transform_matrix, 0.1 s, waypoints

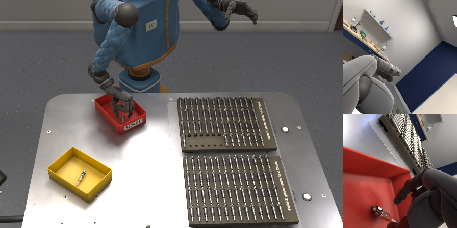R 346 -445 42, 30 -30 -91, 85 51 11, 18, tips 17 22 123, 26 70 125, 6 44 74, -13 40 66. L 516 91 362, 66 -75 -2, -75 -65 -12, 96, tips 17 13 122, 29 -106 124, 6 -107 125, -18 -107 121. Camera 1407 -1407 1411, -46 56 -69, 75 67 4
right matrix: -0.428 0.854 0.297 0.346 0.807 0.509 -0.301 -0.445 -0.408 0.111 -0.906 0.042; gripper: 0.018; thumb: 0.017 0.022 0.123; index: 0.026 0.070 0.125; middle: 0.006 0.044 0.074; ring: -0.013 0.040 0.066
left matrix: -0.079 -0.751 0.656 0.516 -0.099 -0.649 -0.755 0.091 0.992 -0.124 -0.023 0.362; gripper: 0.096; thumb: 0.017 0.013 0.122; index: 0.029 -0.106 0.124; middle: 0.006 -0.107 0.125; ring: -0.018 -0.107 0.121

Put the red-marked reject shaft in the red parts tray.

right matrix: -0.437 0.849 0.298 0.346 0.803 0.517 -0.297 -0.444 -0.406 0.109 -0.907 0.062; gripper: 0.019; middle: 0.006 0.044 0.075
left matrix: -0.080 -0.751 0.656 0.516 -0.097 -0.649 -0.755 0.092 0.992 -0.124 -0.021 0.362
